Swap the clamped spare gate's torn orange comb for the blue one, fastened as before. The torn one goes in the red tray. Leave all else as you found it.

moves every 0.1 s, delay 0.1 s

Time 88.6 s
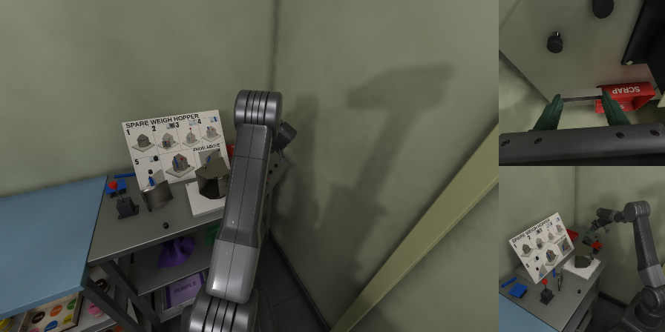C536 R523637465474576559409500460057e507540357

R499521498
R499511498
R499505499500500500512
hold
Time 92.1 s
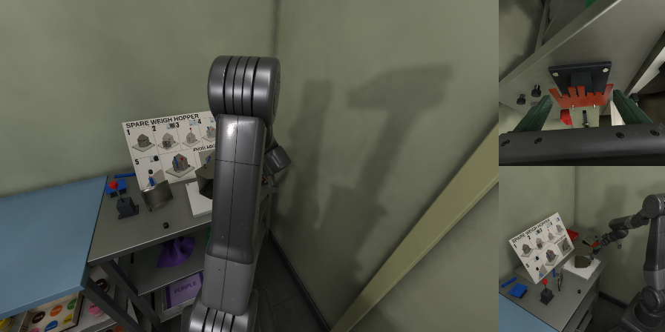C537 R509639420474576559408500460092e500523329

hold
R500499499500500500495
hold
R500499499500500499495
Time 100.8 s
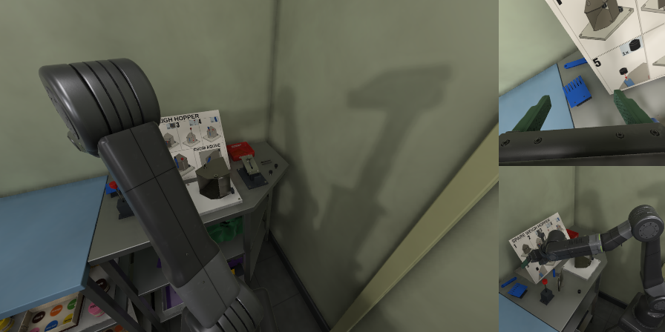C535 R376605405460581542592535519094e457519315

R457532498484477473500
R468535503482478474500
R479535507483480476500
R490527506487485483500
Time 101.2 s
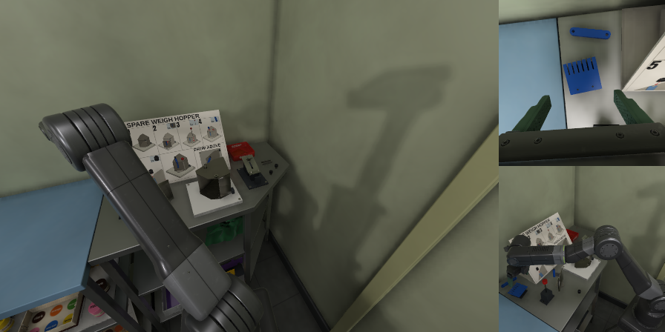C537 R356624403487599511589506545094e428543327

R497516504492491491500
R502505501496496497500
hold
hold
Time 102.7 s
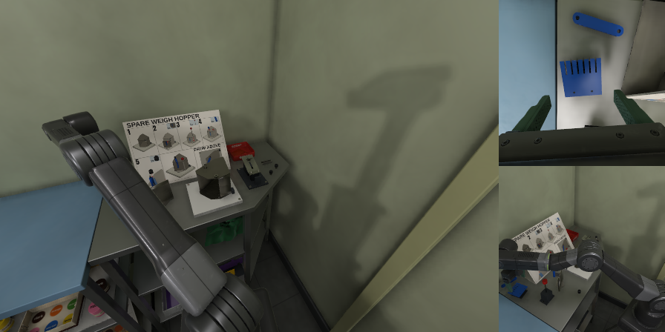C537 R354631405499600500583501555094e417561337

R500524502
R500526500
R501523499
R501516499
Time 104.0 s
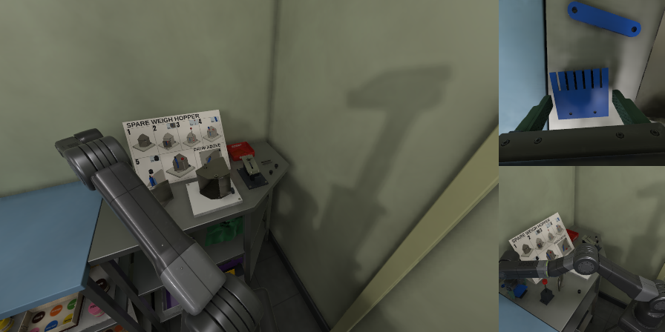C537 R354647406500600500583500555089e414566339

hold
R501499500500500500495
hold
R501499499500500500495
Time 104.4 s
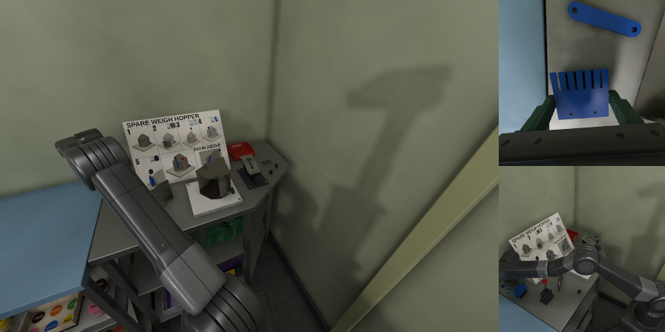C537 R354647406500600500583500555079e414566339

hold
R501499499500500500495
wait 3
R501494499501500501500
R501487498503500503500
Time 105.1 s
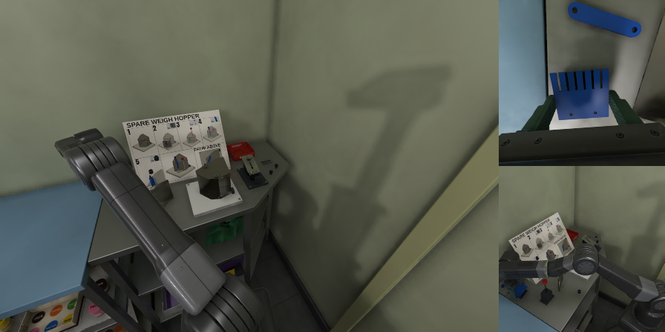C537 R354647406500600499583500555077e414566339

R502475494507500507500
R504465491512500512500
R511454488518500519500
R520450487521501523500
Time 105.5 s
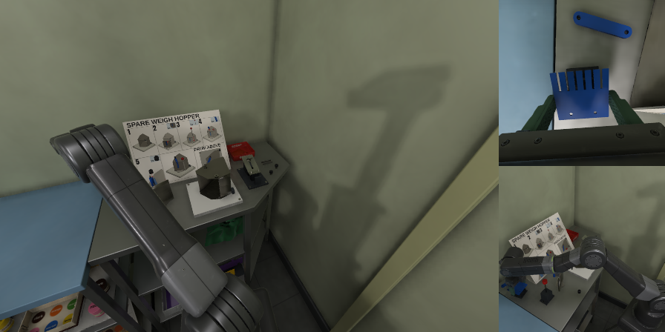C537 R354638404490599510583503555077e421553332

R531450490520504523500
R539455494516509521500
R547461498508516518500
R553466501499523516500
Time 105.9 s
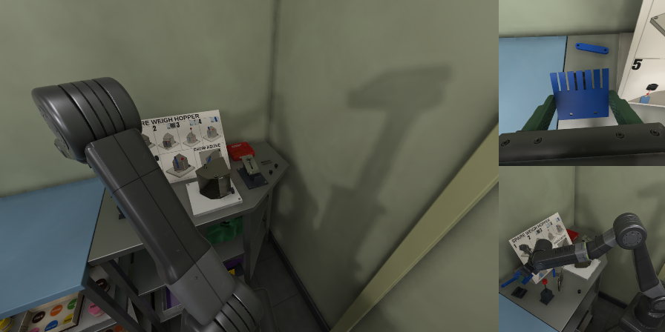C535 R369613402460583538583516553077e448524318

R556472504492530515500
R558476506487535516500
R560479508486537517500
R561481510487537517500
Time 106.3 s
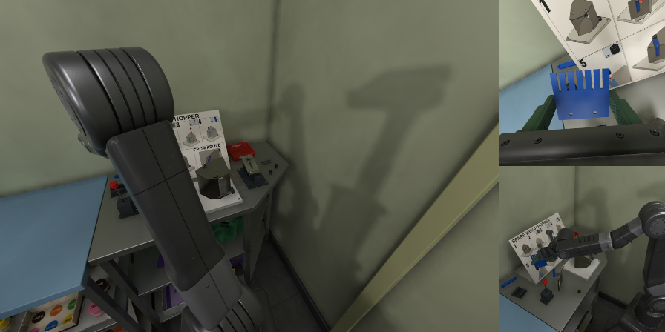C535 R392600404459577548591540512077e466515309

R562485511488537517500
R563489512488538517500
R563491513489538517500
R563494514490538518500
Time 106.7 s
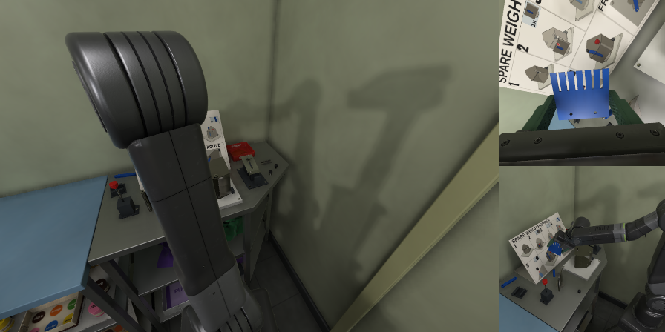C535 R419593409467577554568559456077e478511303

R564497514492539518500
R564501514493539518500
R563504515493538518500
R563508515494538519500
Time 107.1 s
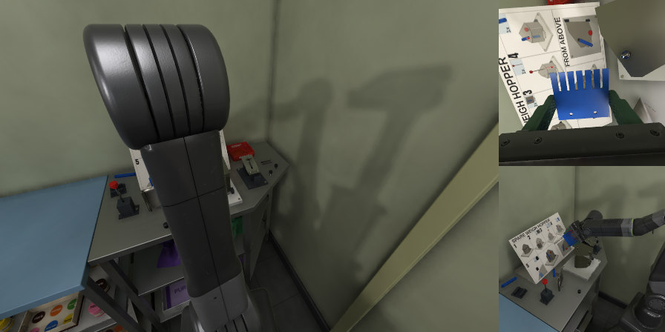C535 R446592415479577560514563424077e484510300

R563511514495539519500
R562515513496539519500
R560521513497538519500
R559526512496537519500
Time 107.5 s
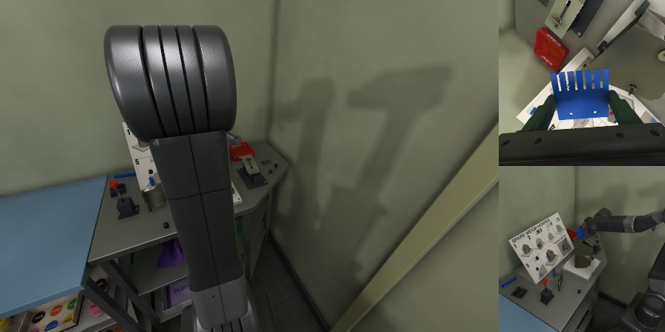C535 R473596422491578562452551429077e486510303

R556532508490533516500
R551538505483528512500
R544545500473519506500
R537549496466510503500
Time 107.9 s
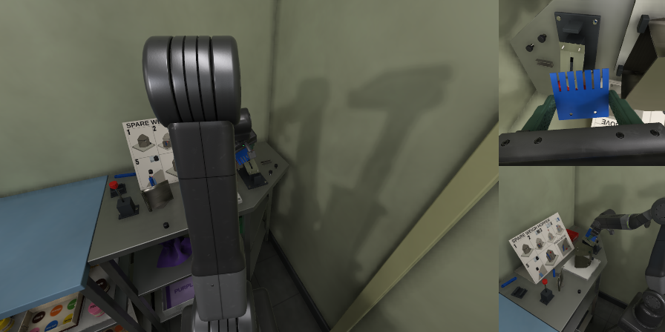C535 R497610426501586552414527457077e488513316

R526545493467504503500
R517537493472501503500
R509524494483500501500
R503514496492500500500
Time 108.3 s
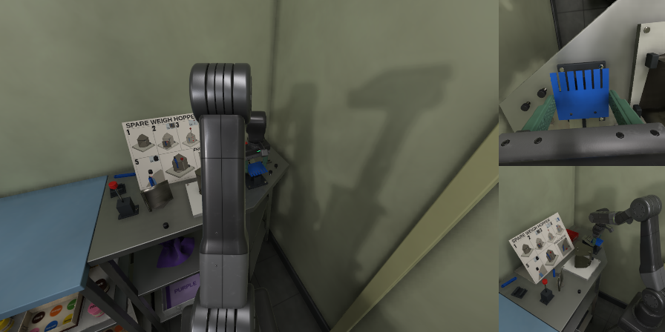C536 R509630422500600507409503460077e491525339

hold
hold
hold
hold
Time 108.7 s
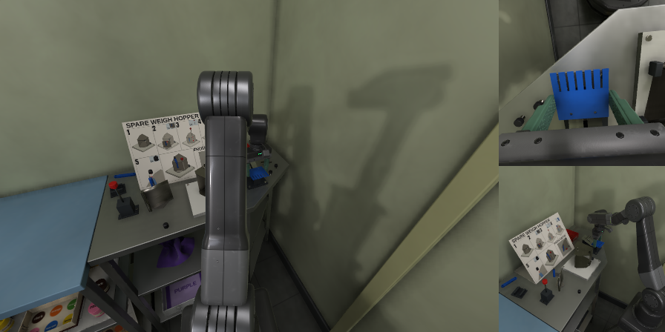C537 R509636421500600500408500460077e490530343

R499500500
hold
R498500499
hold
hold
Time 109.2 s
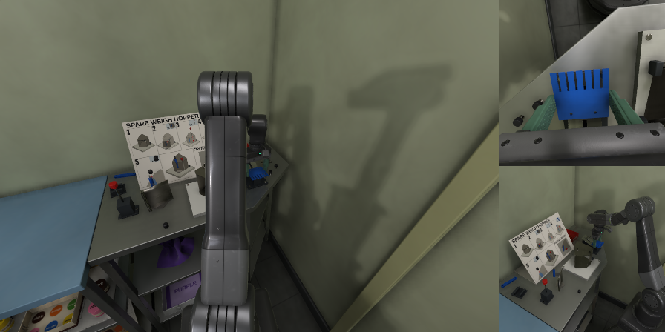C537 R509637421500600500408500460077e490530343

hold
R500500499
R500501499
R500503499
R500504499
R500503499
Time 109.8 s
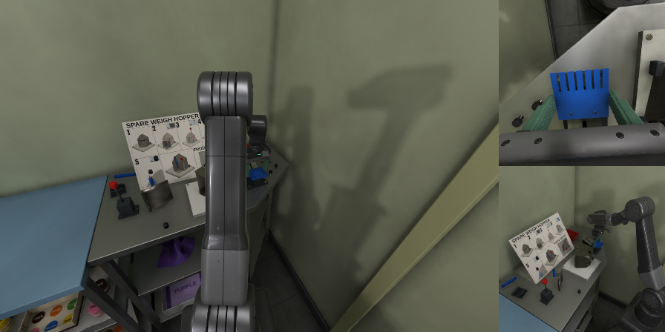C537 R509637421500600500408500460077e490531344

R500502499
hold
hold
hold
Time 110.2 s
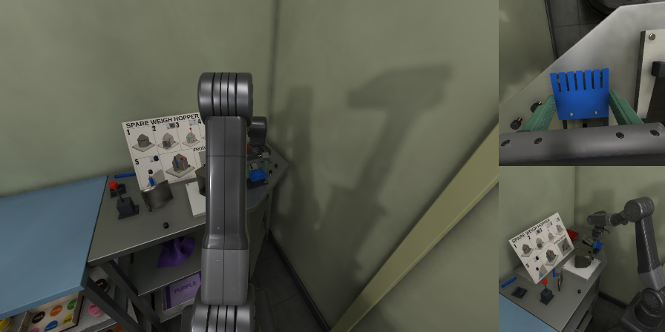C537 R509639421500600500408500460077e490531344

R500501499
R500503499
R500503499
R500503499500500500513
hold
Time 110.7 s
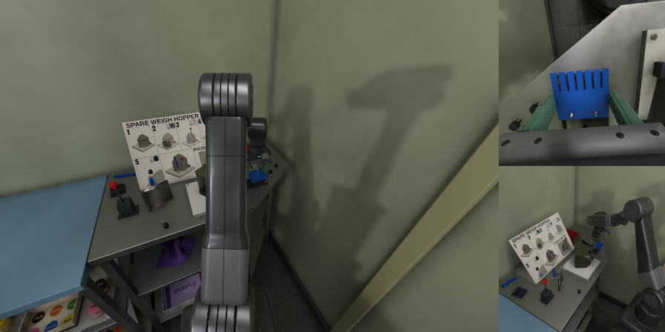C537 R509640421500600500408500460077e490531345

hold
R500500499
hold
hold
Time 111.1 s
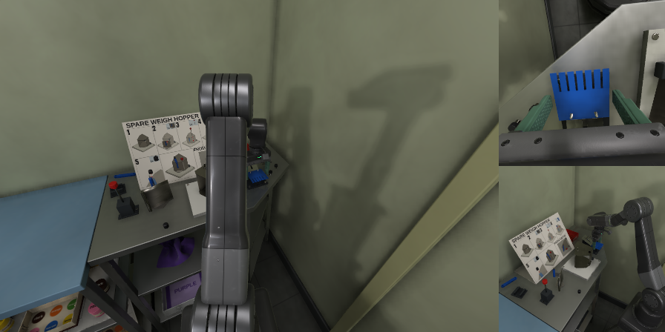C537 R509641421500600500408500460090e490532345

R500495499
R500490500500500500495
R501479502
R502470507
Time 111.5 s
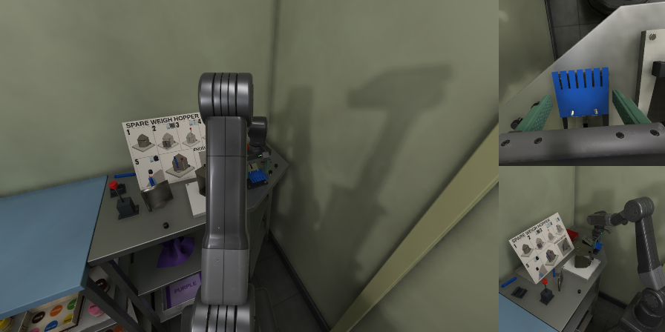C537 R509638421500600500408500460090e490531344

R505468515
R509472525500500500495
R513482535
R515492542500500500495
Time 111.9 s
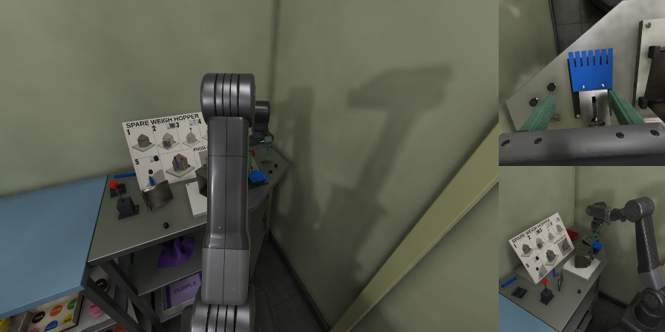C537 R512625430500600500408500460080e491532345

R516498546
R517500547501500500495
R516502545
R514506540
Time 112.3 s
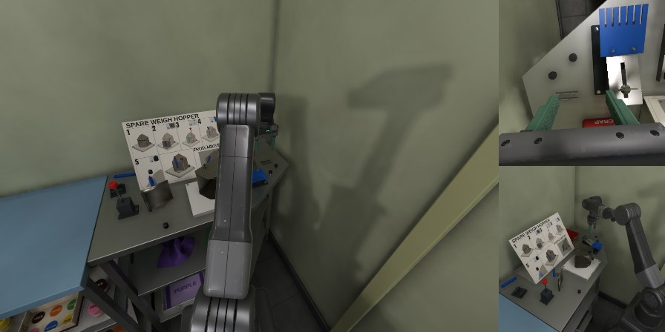C536 R520622451500600500409500460070e496542361

R510517529
R506527517
R502532507
R500532502
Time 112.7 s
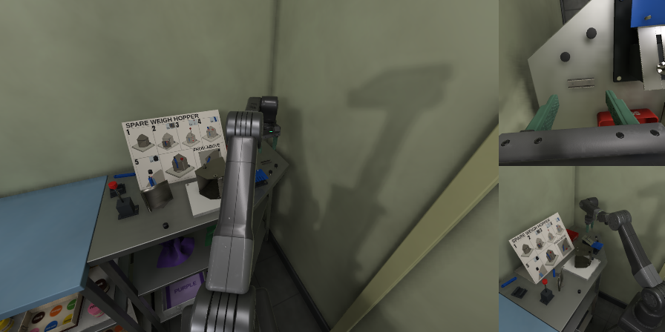C536 R524631462500600500409500460070e499558373

R499524499
R499513499500500500500
R499504499
R499500499
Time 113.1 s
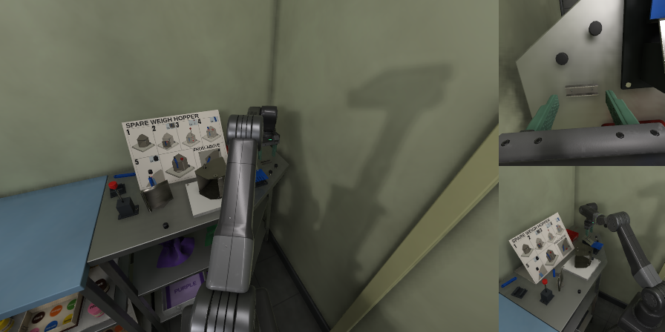C536 R524640462500600500409500460070e499561375

hold
hold
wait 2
R500503499
R500508499500501500500
